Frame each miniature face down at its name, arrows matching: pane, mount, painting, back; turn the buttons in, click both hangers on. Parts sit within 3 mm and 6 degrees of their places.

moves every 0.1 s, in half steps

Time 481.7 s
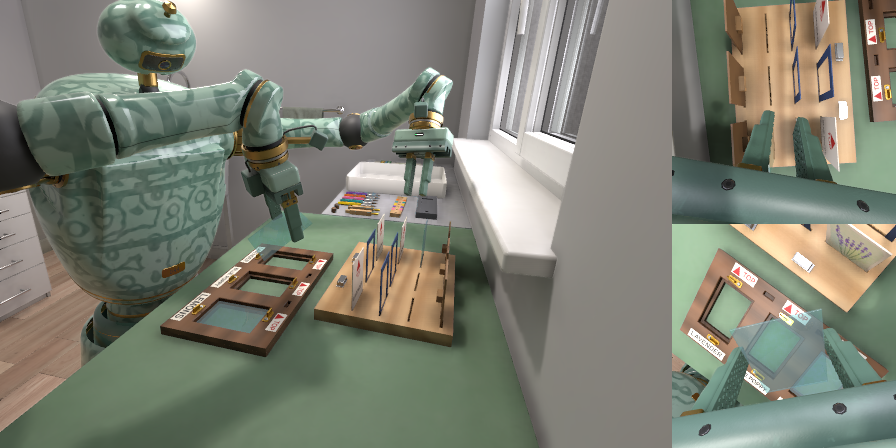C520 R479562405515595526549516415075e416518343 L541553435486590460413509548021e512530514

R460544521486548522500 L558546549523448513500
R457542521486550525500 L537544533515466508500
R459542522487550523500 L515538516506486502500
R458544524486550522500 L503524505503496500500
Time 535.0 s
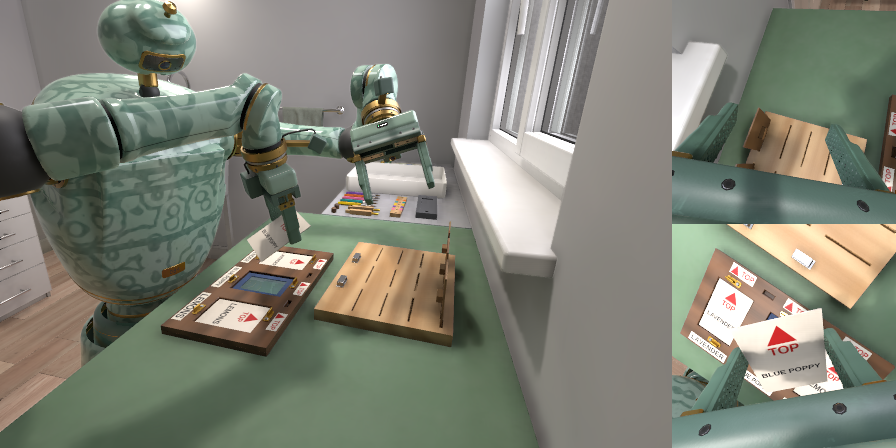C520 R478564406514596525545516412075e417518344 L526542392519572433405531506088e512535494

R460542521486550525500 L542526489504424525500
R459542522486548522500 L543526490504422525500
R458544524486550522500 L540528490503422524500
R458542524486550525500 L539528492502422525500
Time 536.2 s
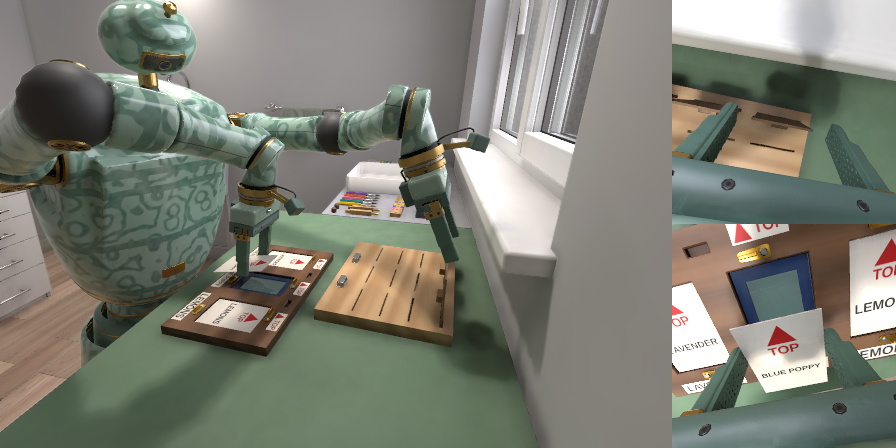C520 R462585416490599502474500403075e427509358 L546561387539591489472500404088e500525460

hold
hold
R517504496501500501500 L499512499
R535512491 L499528499499500501497
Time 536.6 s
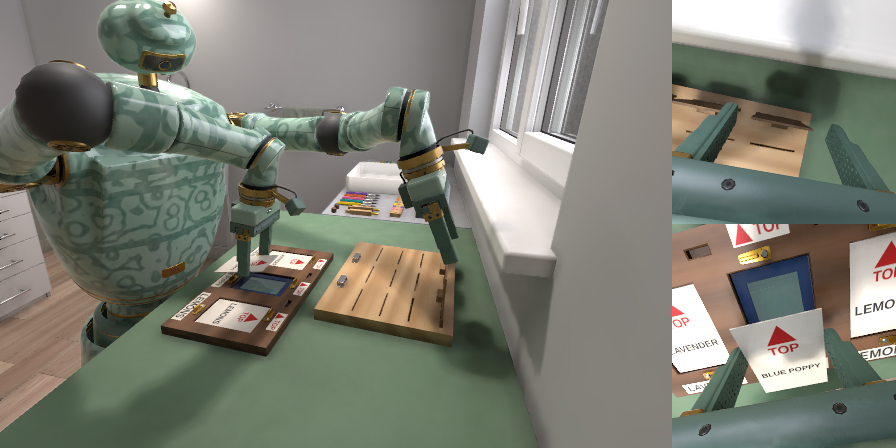C520 R463585415490599503474500403075e427509358 L546563387539591488471500404088e500526460

R540524488500500503500 L501538499
R536530489500502503500 L501540499
R519526493 L497536497
R503520500 L499528499
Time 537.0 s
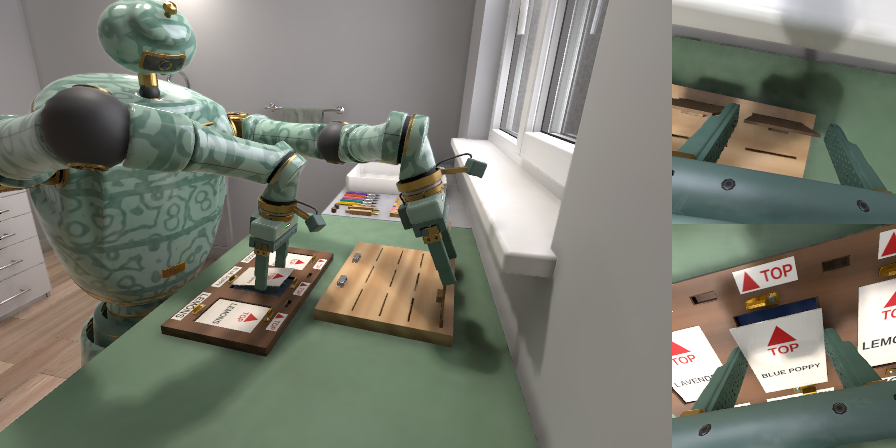C520 R470591413487599504474500404075e430515359 L546571386538592488471500404085e501531460

R497510503 L499514499
R497504503500500500509 L499504501497500500487
hold
L499498501500500500500
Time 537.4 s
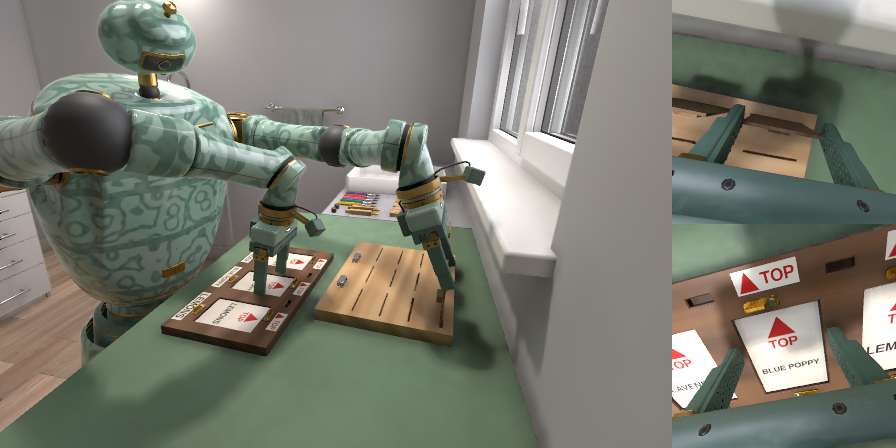C520 R470593413487599503474500404084e431516360 L546573386538591487471498404075e501532461

R499498499 L499498499500500500495
R499494499 L497494500500500500500
R500476500 L499478501
R503454500498500496505 L499458501
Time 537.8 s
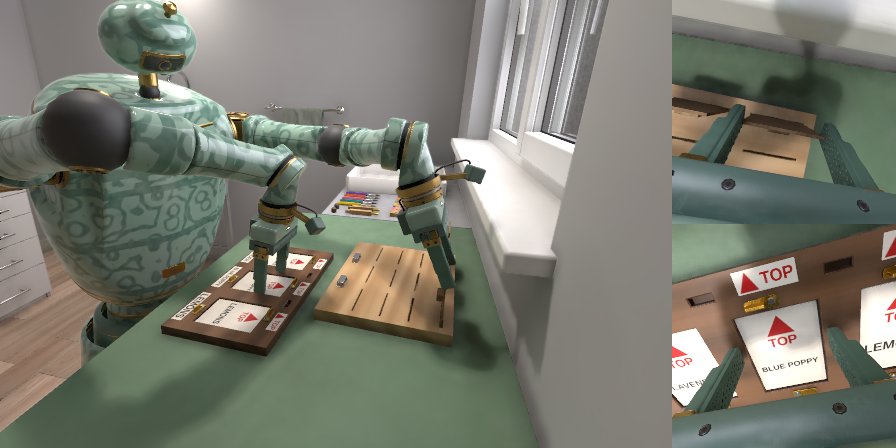C520 R470592413487599504474500404084e430515359 L546573386538591487471499404075e501531461

R520438496495500482500 L499438501
R539430492491500465500 L497422500
R553432488486502453500 L496404502
R559434488484504449503 L486396507502500504500
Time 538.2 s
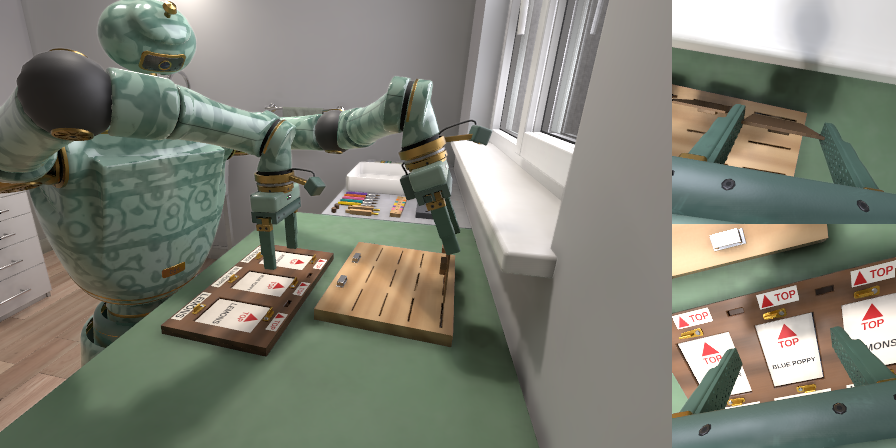C520 R478577411511599497473500404089e426504359 L546555386538591487471499404075e499523459

R562436488484504446500 L446424527505502518500e499452510
R563434486484502443500 L405460547512502532500e517470539
R563432489482502444500 L394482556514504536500
R559432488484502446500 L402488550512504535500
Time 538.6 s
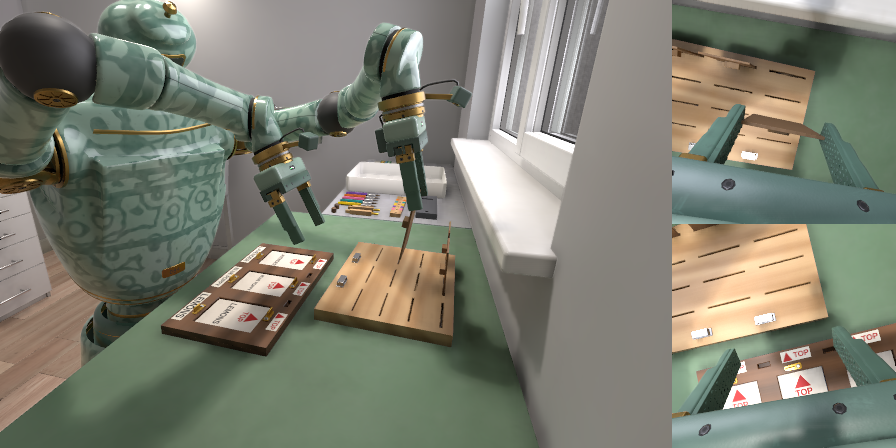C520 R492562408549586484470499405092e423496361 L530544394521597492469499405075e501515465

R556436488484502449500 L426492539510502528500
R550440488486502453500 L451496526508500521500
R536454492489502464500 L474498514
R524468494493500475500
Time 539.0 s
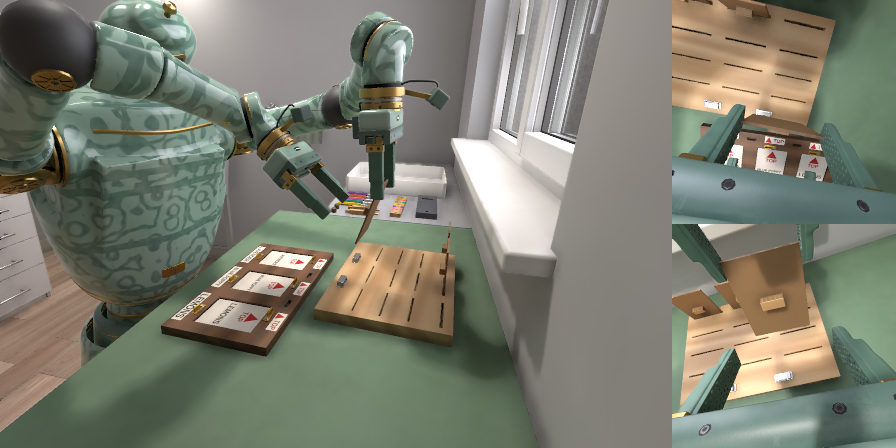C520 R502551406573564476469500405092e422493363 L519543400507600498468500405075e502512469

R513482498
R503494500498500496500
hold
hold
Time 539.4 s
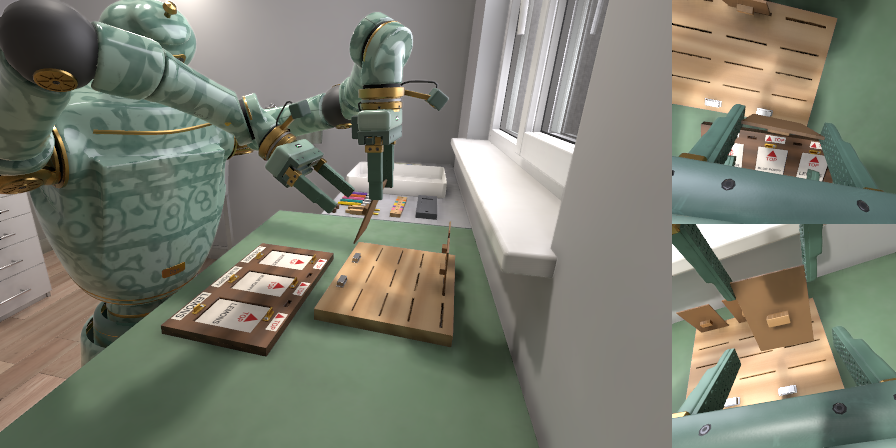C520 R504548405578558475469500405092e422493363 L519543400506600498469500405075e502512469

R515500495500500500497
R531502490500500500495
R543504487
R549504487
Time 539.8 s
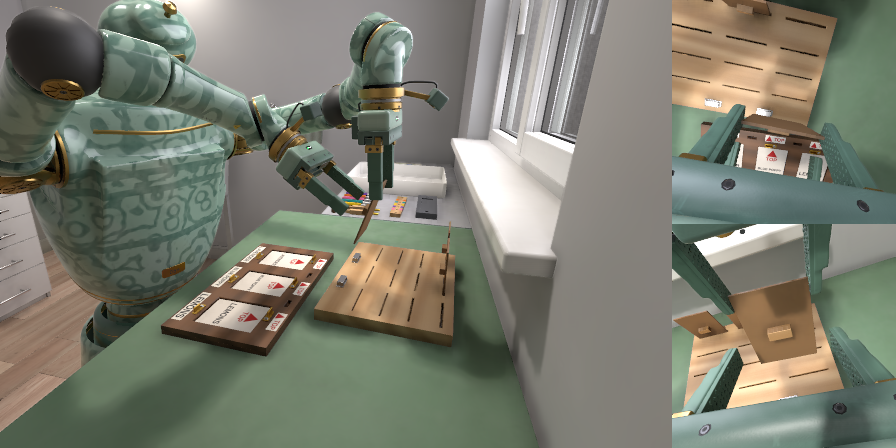C520 R509549404577558475468500405087e424496363 L519543400506600498469500405075e502512469

R543502490
R534500492
R517498496
R503498500500500497486
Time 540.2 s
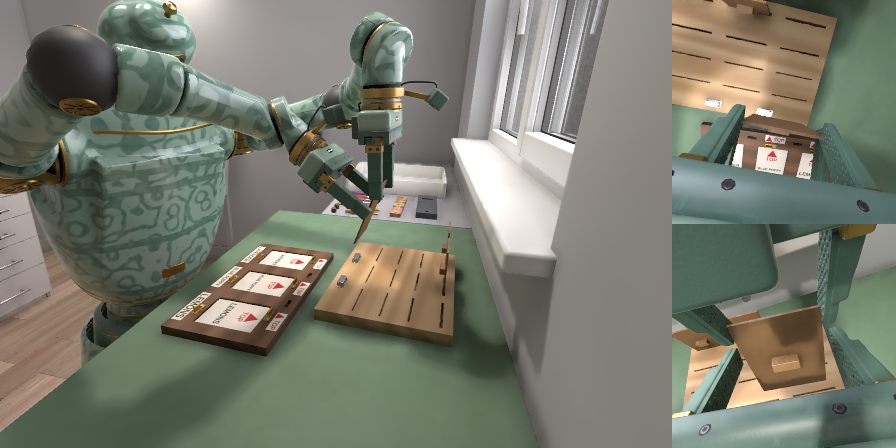C520 R518550401577558474468500405087e427499364 L519543400506600498469500405075e502512469

hold
R497500500500500500500
hold
R499500501500500500497 L499498501500500500511
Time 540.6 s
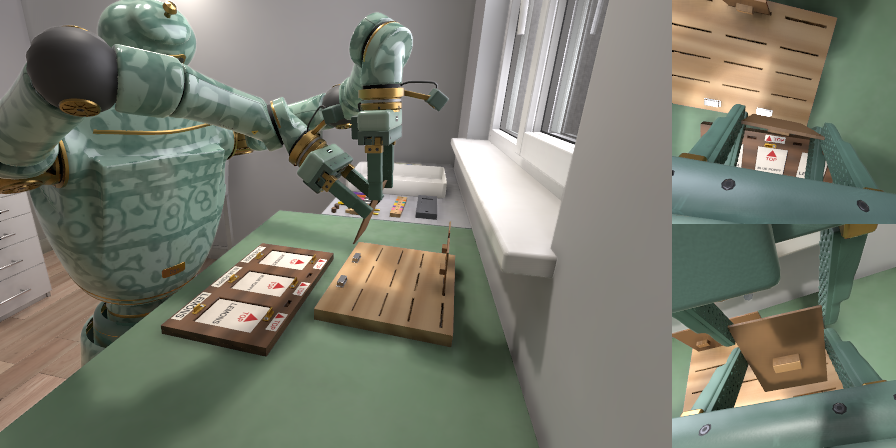C520 R518550401578557475468501405075e427500364 L518543400506600498469500405075e502512469

hold
hold
hold
L500496500
L497480500
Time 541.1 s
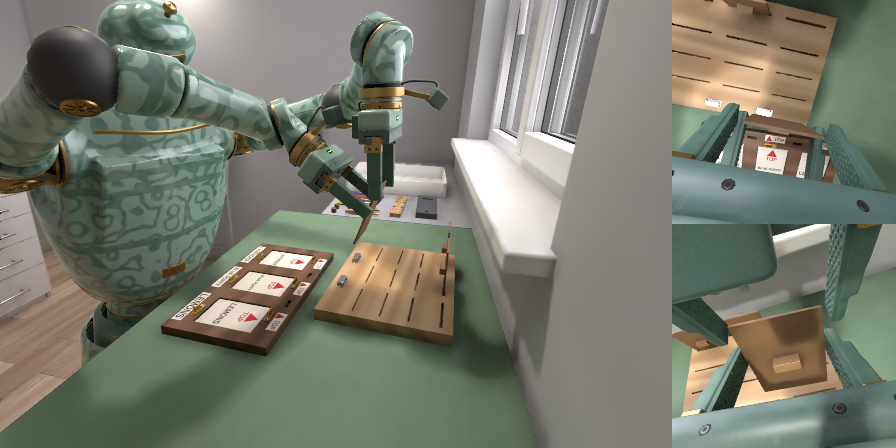C520 R518550401578557474468501405075e427500364 L519542400506600498469500405086e502512469

R496500499 L500468503499500499503
R482512503500500503500 L522476509498500493500
R463528502502500510500 L549498517496500486500
R437542493507500525500 L572528524493498481500
